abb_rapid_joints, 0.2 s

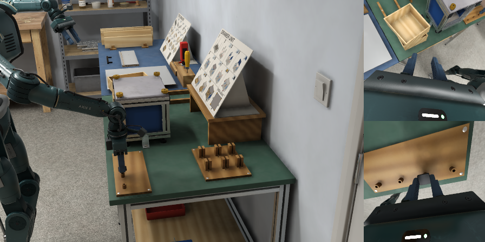R joints 64 54 -87 62 85 -66 8, 510 -454 871, 3 -1 -100, 0 -100 1, 29. L joints 83 108 -77 135 105 -54 -15, 353 323 1152, 49 -41 -77, -64 -77 0, 38. Torso joints 504. Base. Camera 476 -1816 1641, 17 90 -41, 98 -19 -2
T_ROB_R: MoveAbsJ [64.4,54.5,-86.7,61.6,84.6,-66.0,7.6], vmax, fine, tool0;
T_ROB_R: g_MoveTo 28.5;
T_ROB_L: MoveAbsJ [82.8,107.6,-76.6,135.0,105.4,-54.2,-14.9], vmax, fine, tool0;
T_ROB_L: g_MoveTo 37.6;
Set_torso [504.3];
Set_base [0.0,0.0,0.0];

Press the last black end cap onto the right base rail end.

T_ROB_R: MoveAbsJ [61.7,61.5,-86.9,79.1,74.8,-54.4,21.9], vmax, fine, tool0;
T_ROB_R: g_MoveTo 0.0;
Set_base [0.2,0.1,0.0];
